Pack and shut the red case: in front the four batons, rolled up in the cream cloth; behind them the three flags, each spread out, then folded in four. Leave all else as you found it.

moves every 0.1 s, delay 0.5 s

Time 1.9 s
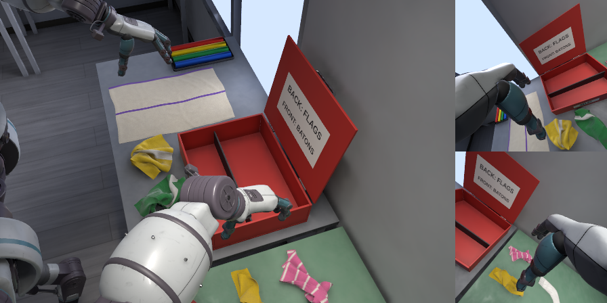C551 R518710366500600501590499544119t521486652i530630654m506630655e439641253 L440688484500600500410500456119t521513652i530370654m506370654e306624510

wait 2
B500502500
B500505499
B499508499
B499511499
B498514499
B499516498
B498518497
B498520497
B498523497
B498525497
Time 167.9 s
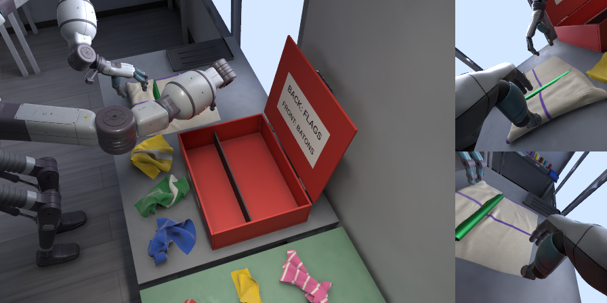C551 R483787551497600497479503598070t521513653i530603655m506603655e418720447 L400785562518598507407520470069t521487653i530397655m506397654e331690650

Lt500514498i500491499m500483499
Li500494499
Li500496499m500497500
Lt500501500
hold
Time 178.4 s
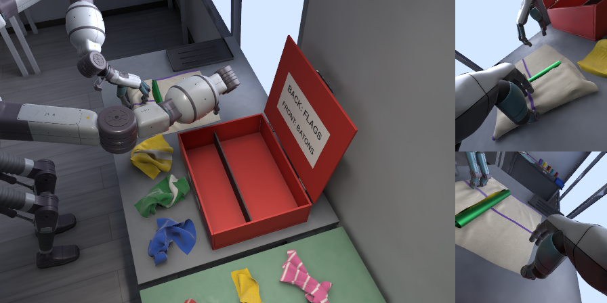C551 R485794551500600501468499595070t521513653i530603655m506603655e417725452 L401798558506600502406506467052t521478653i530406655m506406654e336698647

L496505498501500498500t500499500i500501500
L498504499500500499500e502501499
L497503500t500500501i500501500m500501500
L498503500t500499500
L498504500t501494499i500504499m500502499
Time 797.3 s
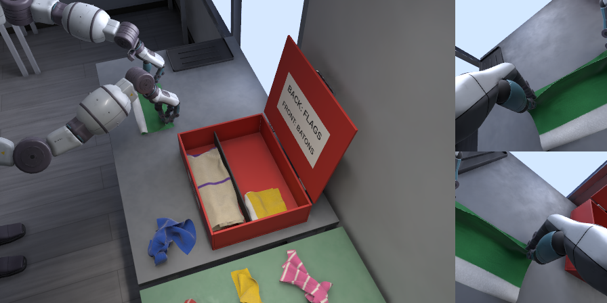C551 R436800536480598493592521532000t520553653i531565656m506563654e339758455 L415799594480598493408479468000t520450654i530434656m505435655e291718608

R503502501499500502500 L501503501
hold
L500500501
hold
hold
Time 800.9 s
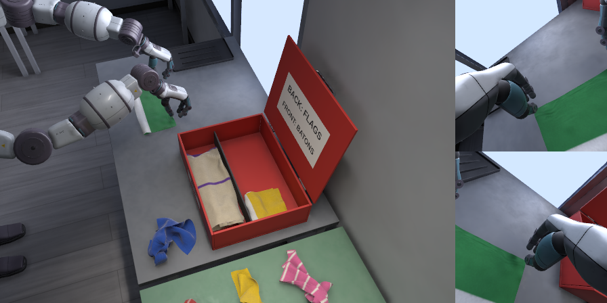C551 R446795539491600497594510532014t522541653i530575654m505575655e340753459 L425794598490599497406490467013t521459653i530425655m506425654e293717605

R468500493505495505500 L470500485492505501500i500498500m500498500e476497530
R464502494506495506500 L469501483491505501500e476500528
R464506496506495507500 L469506483491505501500e478505525
R466511496505495507500 L471511483491505502500
R470518496505495507500 L474519485491506502500
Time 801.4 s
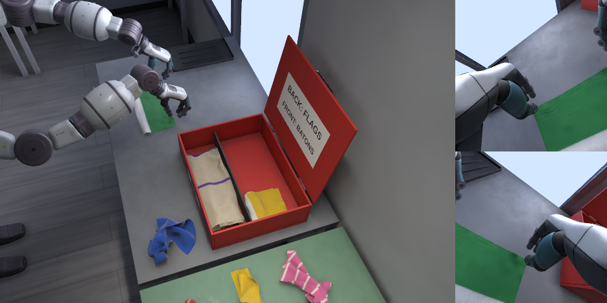C551 R443795538488599498593512535019t521539653i530578654m505578654e340756455 L422794596490599494406488469019t521461653i530422655m506422654e291716609

R476523496505495507500 L478524488491506502500
R484522497504496506500 L485522493
R493515500 L493515496497502501500
R498507500501499501500 L499506499
L500503500
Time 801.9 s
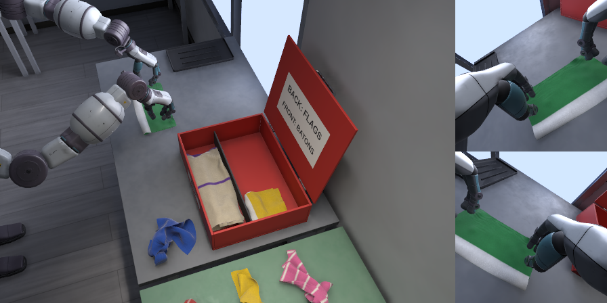C551 R426799537479598506588517544020t521538653i530578654m505578654e335768443 L407798587487597482403483480020t521462653i530422655m506422654e280719621

hold
hold
hold
R500501501
R500502500
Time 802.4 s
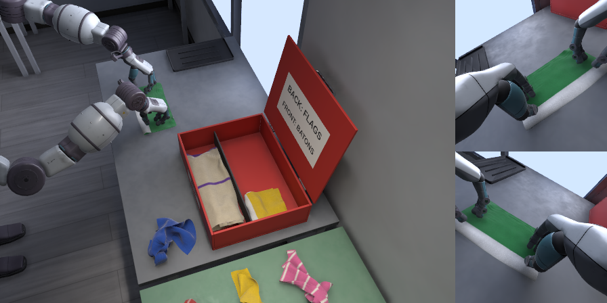C551 R421806536474596509586519548020t521538653i530578654m505578654e332773441 L403804585485596477403481485020t521462653i530422655m506422654e277724622

R500502500
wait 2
R497501497504501503500 L503501501499500500500
R493501495508501505500 L506501502498501500500
R489502493 L508501503498503500500
R485502495503499502500m501501501 L509500501499504500500
R481502495m501502501 L510500502500504500500
R479502495500498501500 L511500502500504500500e510500490
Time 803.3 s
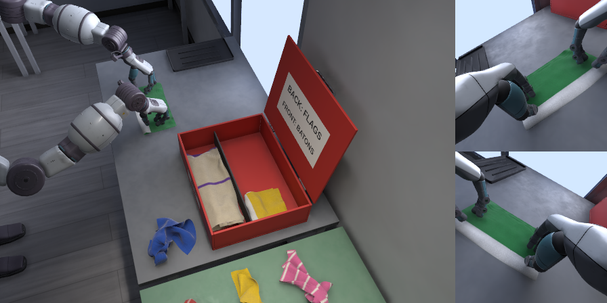C551 R421806536473596510586519548020t521538653i530578654m506578654e332773441 L403804585485596477403481485020t521462653i530422655m506422654e277724622

R476502496m500502501 L511500500500505500500e511500489
R474502497500498501500 L512500498500505500500
R472502498500497501500 L513500497500505500500
R471502498500497501500 L513500495500506500500
R469502500500497501500m499502501 L512501494500506500500
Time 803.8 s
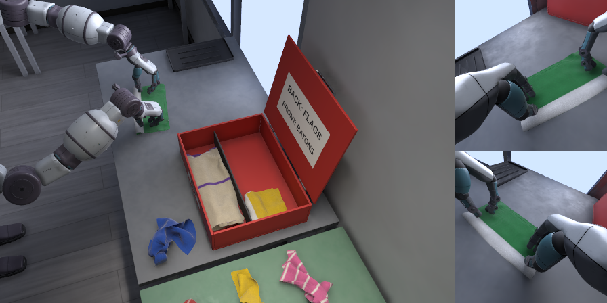C551 R413806533470594516585519550019t521538653i530578654m507577654e328779435 L408805586483596476402481491020t521462653i530422655m506422654e281726618

R468502502 L511501491500506499500
R468502504500497501500m499502501 L510501490500506499500
R468502505500497501500m499503502 L510500488500506500500
R469502507500497501500e492507493 L509500487500506500500
R470502508500498501500 L509500484500506500500
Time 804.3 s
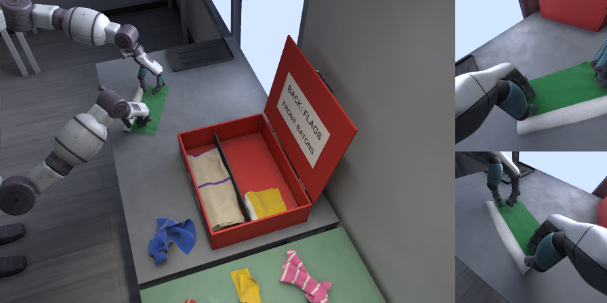C551 R400806532470594515583518553020t521538653i530578654m506578654e322785429 L414804585481596477402481501020t521462653i530422655m506422654e288728610

R471502509500498501500 L507501484500506500500
R472503510500497501500m501502501 L505500483500506500500
R474502511500497501500 L504500483500505500500
R476502511500497501500 L503500482500505500500
R478502512 L501501482500505500500
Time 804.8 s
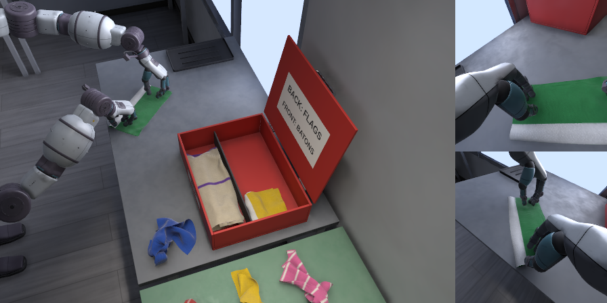C551 R385805535469594513581518556020t521538653i530578654m505579655e318789425 L418805579479596480402481511020t521462653i530422655m506422654e293729602

R481502511500498501500 L500501483500505500500e504497494
R483502511 L499500485500504500500
R485502510500498501500 L499500486500504500500
R488502509 L498501487500503500500
R490502507 L498501490500503500500
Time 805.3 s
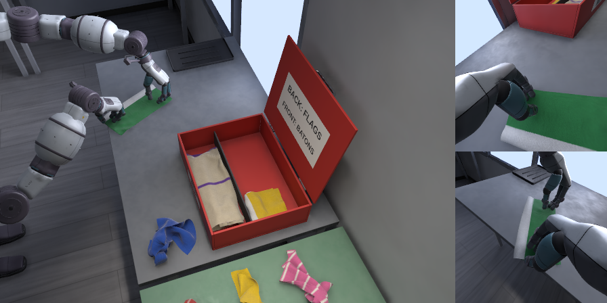C551 R372805540469594512578518560020t521538653i530578654m506578655e314793426 L420805570477596482404481520020t521462653i530422655m506422654e297730597

R494502505500499501500 L499500494
hold
Rm499502501
hold
hold
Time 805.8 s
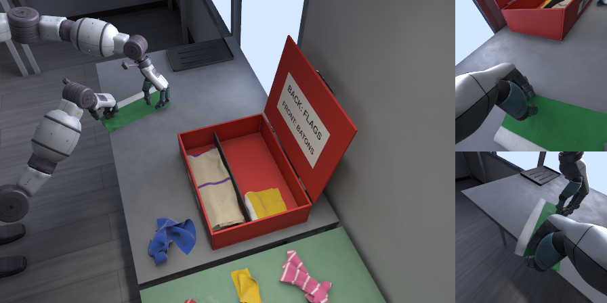C551 R366806545468594512577519561020t521538653i530578654m506578655e313794429 L419805563476596484405481526020t521462653i530422655m506422654e298730595

L500501500
L501502500
L501502497
L502502492
R499502499 L502502487m500498501
Rm500503501 L503502484
R499502499 L503502483
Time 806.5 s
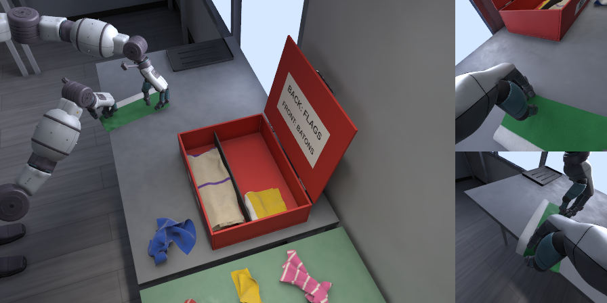C551 R365805545467594511576519562020t521538653i530578654m505578655e313794429 L419805562476596483406481527020t521462653i530422655m506423654e298730595

R499502499m501502501 L503502483m500497501
L502502485
R499502500 L502502487m499496502
R499502500 L502502489
L501502492
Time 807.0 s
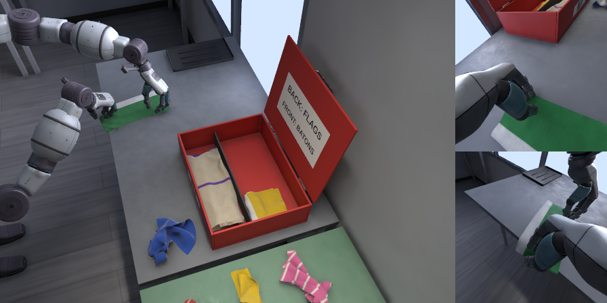C551 R365805545468594511576519562020t521538653i530578654m505579655e313794429 L420805556476596483406481527019t521462653i530422655m506423654e299730592

L500502496m500496502
L500502499
Rm499501500 Lm500495502
hold
Lm500495502
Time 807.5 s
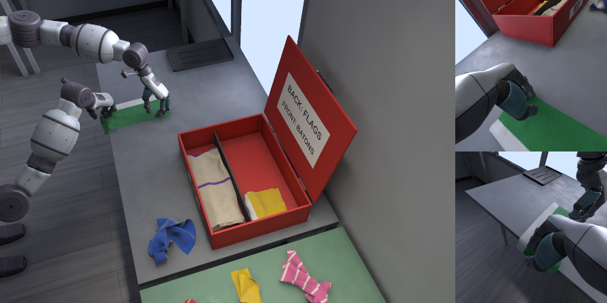C551 R364806545467594511576519562020t521538653i530578654m506579655e313795429 L421805550476596484406481527019t521462653i530422655m505423654e301730590

hold
hold
Rm500502501
hold
hold
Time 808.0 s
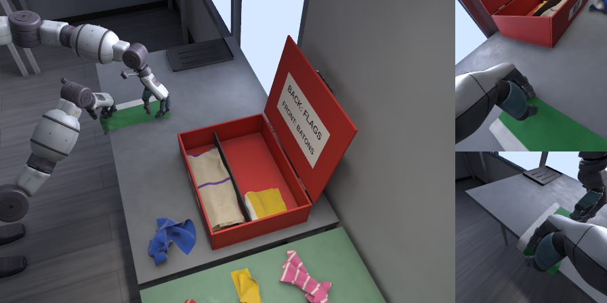C551 R364806545467594511576519562020t521538653i530578654m506578654e313795429 L421805550476596484406481527020t521462653i530422655m506422654e301730590

R500495499 L500496501
R499490497500500499500t500497500i500502500m500504501 L498489503500500499500t500502500i500498500m500493502e498490510
R498488494502501495500t500493500i500506500m500507500 L491480507500499494500t500505500i500494500m501490502e484486533
R496492492505501490500t500490500i500509500m500508499 L481476510500497489500t500509500i500491500m500493499
R494495491507501487500t500489500i500511500m500509499 L471475511500496485500t500510500i500490500m500494498
R494496490507501486500t500492500m500507500 L467477510500496484500t500509500i500491500m500495498
R496497488507501485500 L465480509500496484500i500495500
R497498488508501485500 L464484507499497484500
R497499489508502485500 L463486506499497484500
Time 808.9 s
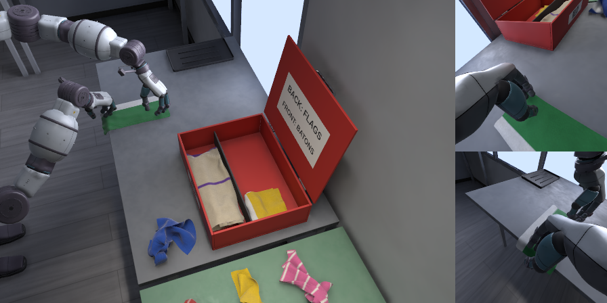C551 R364802543474595514578512562033t521532653i530584654m506585655e311795425 L419799552484597484404488525032t521467653i530416655m506412656e295726601

R496499489508502486500 L461488505499497484500
R496500489508501485500 L460491504500496484500e453517531
R497501489507501485500 L460494503500496484500
R497502488507502485500 L460497502500496484500
R498503489508502485500 L460499503500496484500
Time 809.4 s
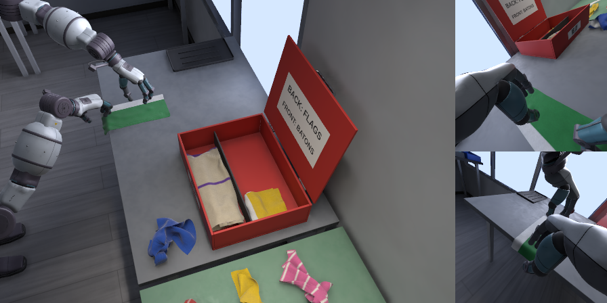C551 R363801538499596527578484560047t521524653i530592654m506592654e301801412 L402789556513598484403516519047t521476653i530408655m506407654e272722627

R498505489508501485500 L460503503500496484500
R499507490507501485500 L460506502500496484500e449543507
R499508491507502486500 L462510500500496484500e452539503
R500509493507502486500 L464513500500496485500e454538499
R500509494507501486500 L467517499500496485500e458537495
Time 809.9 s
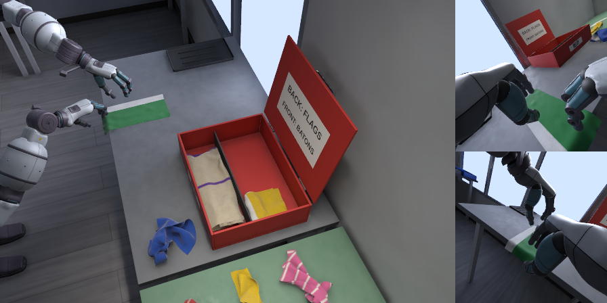C551 R362801533523589539572457554048t521524653i530592654m506592654e286807400 L383784557541590486410542513048t521476653i530408655m506407654e247736640

R501511495507501486500 L469523498500496485500e462536493
R501512495507502486500 L473527496501496484500e464540487
R501513497507502486500 L478532496501496484500e465547480
R501512498507502486500 L484536495500496484500e468552472
R502513499508502486500 L490542495500495484500e474553467
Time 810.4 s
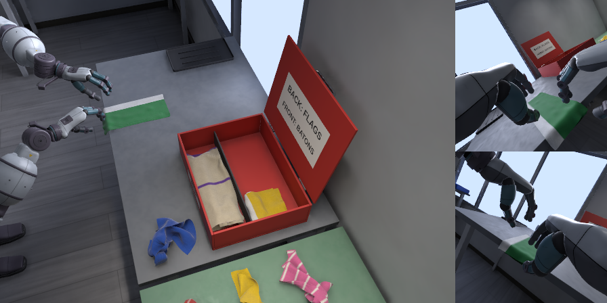C551 R362803530544575548560435547048t521524653i530592654m506592654e268812395 L365788557564576489424565507048t521476653i530408655m506407654e223755641

R504515500507502487500 L497541495500496486500e484546467
R509518503 L507535499501497491500e497531475
R512516505 L514524504
R509509504 L511512504
L504505502
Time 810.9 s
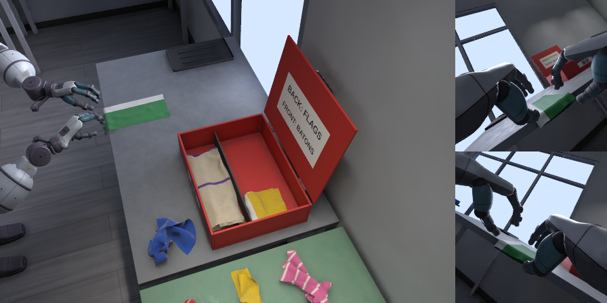C551 R364807528561556556543417536048t521524653i530592654m506592654e247820403 L355801555582556493444583504048t521476653i530408655m506407654e207776632

hold
hold
R507503505t500499500i500501500m500501500 L507505503t500501500i500499500
R515506509t500498500i500502500 L515508505m500499500
R521505511t500496500i500504500m500504500 L521506507t500504500i500496500m500497500
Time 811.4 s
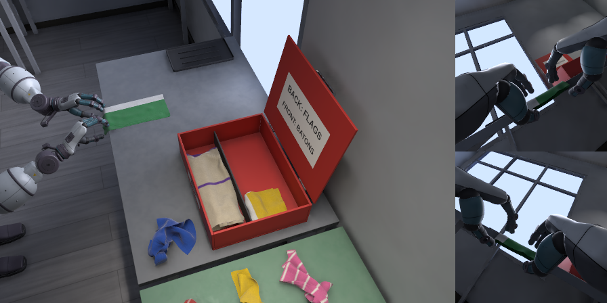C551 R367813530565550557538413533048t521524653i530592654m506592654e242822411 L359811555587550496450587503048t521476653i530408655m506407654e207785625

R521501509t500498500i500502500m500501500 L521501507t500502500i500499500m500499500
R514497505t500498500i500502500m500502500 L514498505t500503500i500498500m500498500
R505496501t500501500i500499500m500499500 L506496502t501500500i500501500m500501500
R498497499 L498496500
R495497498t500502500m500498500 L495497499t500498500i500502500
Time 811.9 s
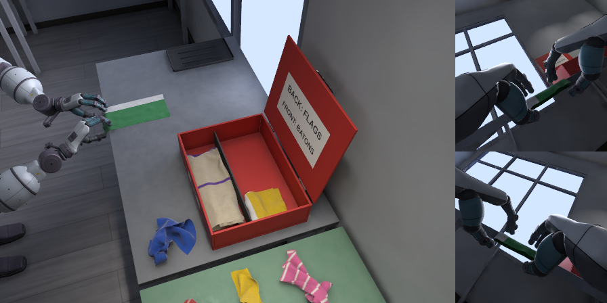C551 R372814533565550557538413533051t521522653i530594654m506594654e246823414 L363813557587550496450587503050t521477653i530406655m506406654e210786623

R494497498t500500501m500499500 L493498498t500499500i500501500m499500500
R494496497t500504500i500498500m500499500 L494497498t500495500i500503500m500501500e497496504
R494495497t500501500i500499500m500499500 L493495498t500499500i500501500e498495505
R494495497t500504500i500496500m500495500 L494494499t500496500i500504500m500504500
R494495498t500504500i500496500m500495500 L494495498t500496500i500505500m500504500
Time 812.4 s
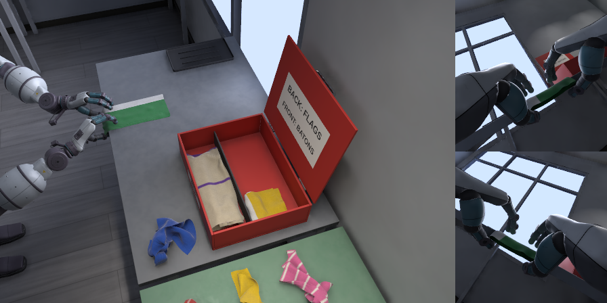C551 R375813533565550557538414533052t521522653i530594654m506594654e249822414 L366812558587550496450587503052t522478653i530406655m506406654e212786623

R495493498t500504500i500495500m500495500 L495493499i500505500m500505500
R496494498t500504500i500496500m500495500 L496494499t500496500i500505500m500504500
R498495498t500504500i500496500m500495500 L498495500t500496500i500505500m500504500
R500497499t500504500i500496500m500495500 L499497500i500505500m500504500
R502497500t500504500i500496500m500495500 L501497501t500496500i500504500m500504500
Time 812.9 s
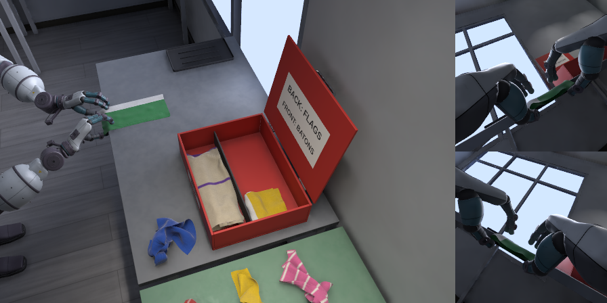C551 R372811532565550557538414533044t521526653i530590654m506589654e247822412 L363809557587550496450587503043t522474653i530411655m506409654e210784625

Rt500504500i500496500m500497500 Lt500496500m500504500
Rt500501500i500501500m500499500 Lt499496500m500504500
Rt500505499i500498500m500498500 Lt500497499i500503499m500501500
Rt500501500i500499500m500499500 Lt500493498i500507498m500502499
Rt500501500i500499500 Lt500501500i500499500m500499500
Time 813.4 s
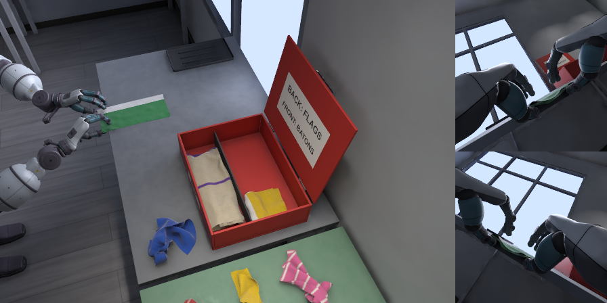C551 R371809531565550557538414533031t522532653i530584654m506582654e247822411 L362807557587550496450587503031t522469653i530419655m506416654e209783626

Rt500506499i500496499m500497499 Lt500497500i500501500m500501500
Rt500501500i500499500m500501500 Lt501493498i500503499m500503499
Rt500503500i500498500m500499500 Lt501487497i500508498m500505499
Rt500497501i500501501m500502501 Lt499504501i500496501m500500501
Rm500501500
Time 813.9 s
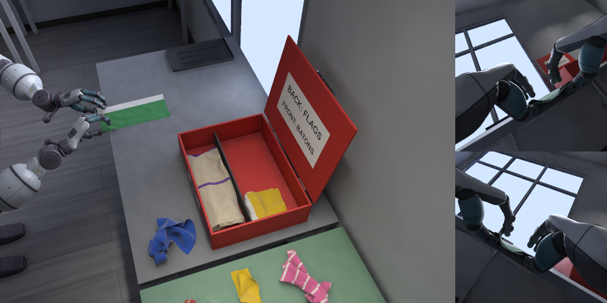C551 R371808532565550557538414533025t522535653i530582654m506580654e248822411 L362807557587550496450587503020t522462652i530424653m506419654e210783626

Lm500497501
hold
hold
R500501500t500502500i500498500m500499500 L499501500t500499500i500501500m500501500
R499502499t500503499 L499502500t501498500m500501500
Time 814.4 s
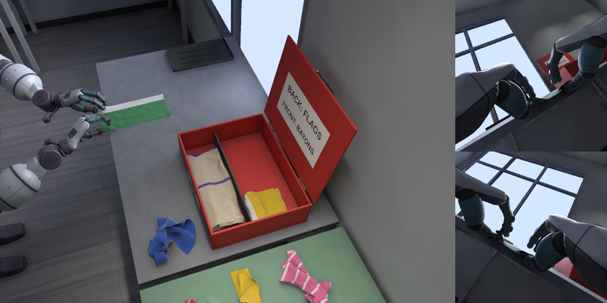C551 R371808532565550557538414533023t522537653i530580655m506580655e248822411 L362807557587550496450587503019t521461652i530422654m506421654e210783626

R499503499t500507499i500496499m500498500 L498503500t501495499i500503499m500502499
R498502499t500503500i500497500m500498500 Lt500498500i500502500m500503500
R499502499t500503500i500495500m500495500 L499502500t500497500i500504500m500504500
R499502499t500503500i500496500 L499502499t500498501m500504501
R499503499i500495500m500495500 L498503499t500497500i500504500m500505500
R498503500t500503500i500495500m500495500 L498503499t500496500i500504500m500505500
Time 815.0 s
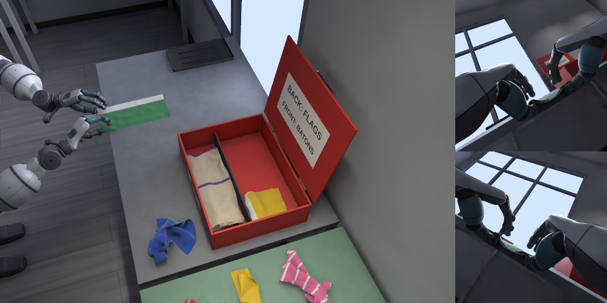C551 R371809531565550557538414533019t522539653i530578655m506579654e247822411 L361808557587550496450587503021t521462653i530421654m506421654e209784625

R498503500t499503500i500495500m500495500 Lt500496500i500504500m500505500
Rt499503500i500494500m500495500 L499502500t500496500i500504500m500505500
R500501499t500503500i500494500m500495500 Lt500496500i500504500m500505500
Rt500504500i500494500m500495500 Lt500496500i500504500m500505500
Ri500493499m500495500 Lt500496500i500505500m500505500
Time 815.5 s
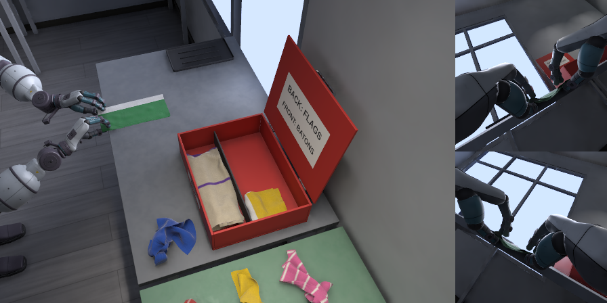C551 R370810531565550557538414533008t522544653i530571655m506572654e246822411 L361809557587550496450587503010t522458653i530427654m506428655e209784625

Rt500506500m500494500 Lt500496500i500505500m500506500
Rt500506499i500494498m500498499 Lt500495500i500506500
Rt501511497i500491497m500496498 L500501500t500493500i500508499
Rt501515495i499489496m501494497 Lt500494498i500506498m500504498
Lt501489496i499509497m500505497
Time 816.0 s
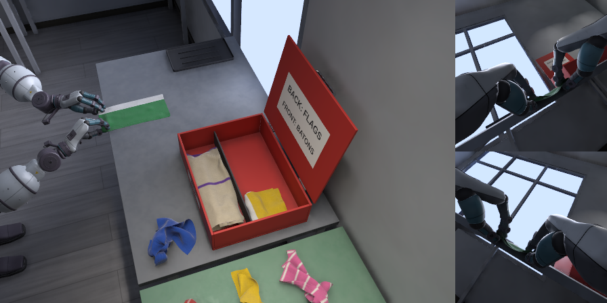C551 R370810531565550557538413533001t521545654i530566656m506566655e245822411 L360809557587550496450587503000t522453653i530432655m506435655e208784625

Lt501485495i499511496m501507497
L501501500
R501497501497499504500 L502497501499501505500
R503491502494498508500 L504492501499501510500
R506484502492498511500 L506484502499502514500e515472520
